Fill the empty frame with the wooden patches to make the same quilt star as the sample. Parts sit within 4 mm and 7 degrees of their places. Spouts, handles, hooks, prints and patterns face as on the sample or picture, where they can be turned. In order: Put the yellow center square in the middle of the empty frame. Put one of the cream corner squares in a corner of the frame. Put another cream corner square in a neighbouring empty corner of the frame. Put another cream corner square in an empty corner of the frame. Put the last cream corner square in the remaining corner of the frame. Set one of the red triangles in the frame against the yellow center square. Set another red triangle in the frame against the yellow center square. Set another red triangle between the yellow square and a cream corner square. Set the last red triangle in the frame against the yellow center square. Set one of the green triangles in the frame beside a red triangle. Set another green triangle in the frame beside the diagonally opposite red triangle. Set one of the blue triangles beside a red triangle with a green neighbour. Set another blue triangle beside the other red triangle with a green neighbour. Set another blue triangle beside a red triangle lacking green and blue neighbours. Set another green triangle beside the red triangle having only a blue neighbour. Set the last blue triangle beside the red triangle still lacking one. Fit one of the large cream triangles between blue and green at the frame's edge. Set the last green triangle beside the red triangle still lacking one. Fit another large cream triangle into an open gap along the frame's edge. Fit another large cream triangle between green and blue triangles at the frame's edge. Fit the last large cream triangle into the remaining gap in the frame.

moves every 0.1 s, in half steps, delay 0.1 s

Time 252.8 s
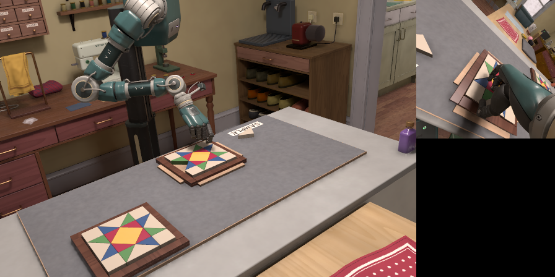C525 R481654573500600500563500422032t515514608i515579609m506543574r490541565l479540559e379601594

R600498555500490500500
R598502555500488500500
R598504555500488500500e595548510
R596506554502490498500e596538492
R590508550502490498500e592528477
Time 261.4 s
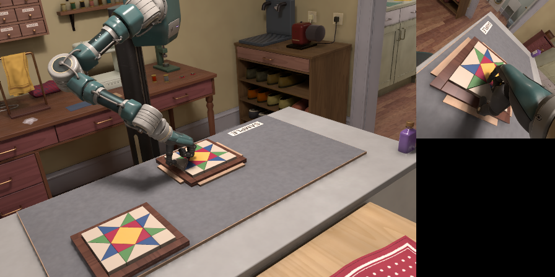C525 R462657541500600500581500558024t516519607i516574608m506543569r490541561l479539556e378577559

Re503518510
R502502502
R502502502
R502504502
R502504502
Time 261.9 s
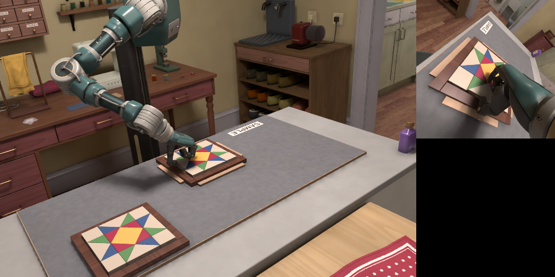C525 R462658542500600500581500558024t516519607i516574608m506543569r490541561l479539556e378580561

hold
hold
hold
Rt499501500i500498500
Rt501500500i500499500
Rt499499500i500501500
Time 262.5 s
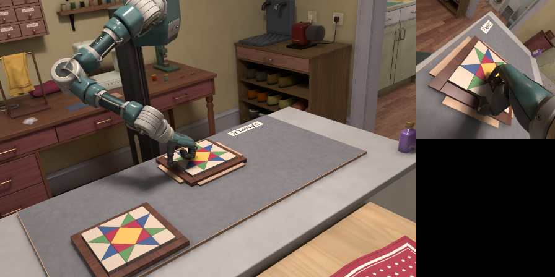C525 R462659542500600500581500558024t516519607i516574608m506543569r490541561l479539556e378581561

Rt499498500i500502499
Rt500497501i500503500
Rt500498500m500500502r500500502l500500502
Rm500500504r500499503
Rm500500504
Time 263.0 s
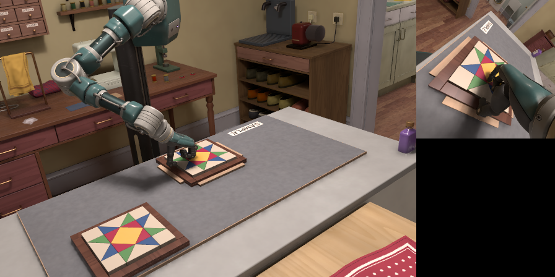C525 R462659542500600500581500558029t516517607i516577608m506543570r490541562l479539557e378581561

R500496502m500500503r500499503l500500502
R500488502
R500474500498504500500t499495505i499506505e493500509
R502458500498512500500t499493509i499506508e487506525
R497442494500524500500i499506507e483516542
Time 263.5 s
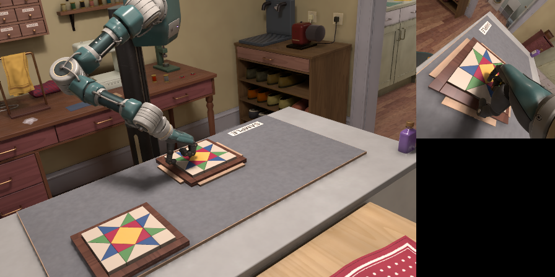C525 R462655541500600499583500556033t515514609i516580611m506543574r490540566l478539559e377580562

R488428480500532500500t500497504e483526554
R477426461500538502500m500500501e492538560
R467434441500540502500e506546551
R463448429500540500500e508530529
R463464427500540500500e503510510
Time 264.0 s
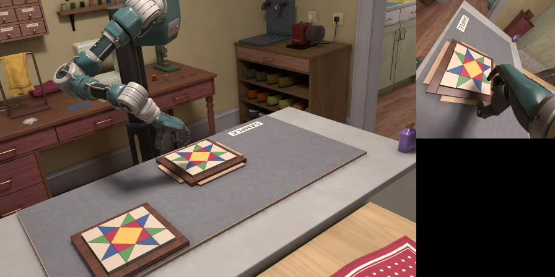C525 R457638532500600499596500529039t515510615i515584616m506543574r490540566l478539559e374587575

R466478433500540500500
R471488446500540500500
R479492461500534502500
R487496476500524502500
R496498487498514500500
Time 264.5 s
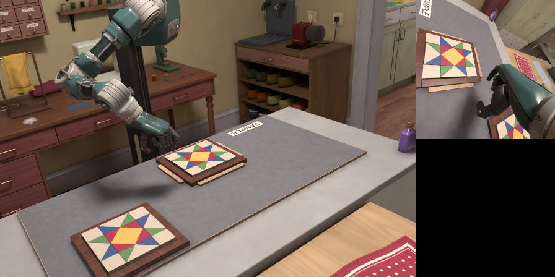C525 R449633517500600500600500496039t515510615i515584616m506543575r490540566l478539559e374589578

R501500496498506500500
hold
hold
hold
hold
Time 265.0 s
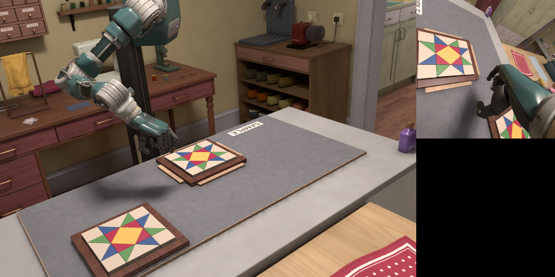C525 R449633516500600500600500492039t515510615i515584616m506543575r490540566l478539559e374589579

hold
hold
hold
hold
hold
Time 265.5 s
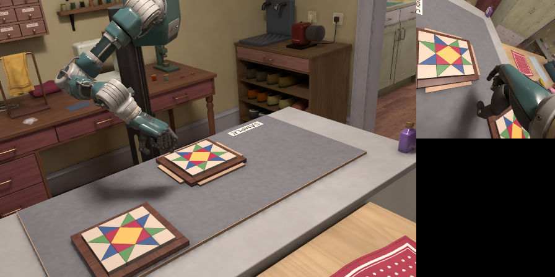C525 R449633516500600500600500492039t515510615i515584616m506543575r490540566l478539559e374589579

done
